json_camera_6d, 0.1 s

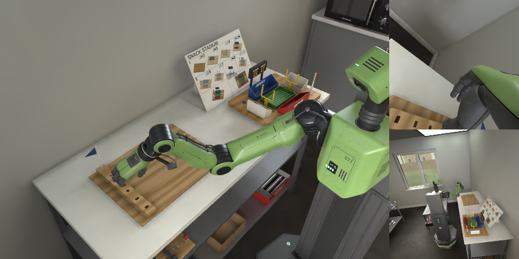R -210 164 1133, -15 45 88, -87 36 -33, 44, tips 15 17 124, 21 76 126, 4 76 126, -12 76 121. Base. Camera 1917, 0 -76 -65
{"arm": {"position": [-0.210, 0.164, 1.133], "rotation": [0.468, 0.815, -0.340, -0.871, 0.361, -0.333], "gripper": 0.044, "thumb": [0.015, 0.017, 0.124], "index": [0.021, 0.076, 0.126], "middle": [0.004, 0.076, 0.126], "ring": [-0.012, 0.076, 0.121]}, "base": [0.000, 0.000, 0.000]}

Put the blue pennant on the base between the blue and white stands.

{"arm": {"position": [-0.252, 0.159, 1.158], "rotation": [0.460, 0.842, -0.282, -0.864, 0.352, -0.359], "gripper": 0.044, "thumb": [0.015, 0.017, 0.125], "index": [0.021, 0.076, 0.126], "middle": [0.004, 0.076, 0.126], "ring": [-0.012, 0.076, 0.121]}, "base": [0.000, 0.000, 0.000]}
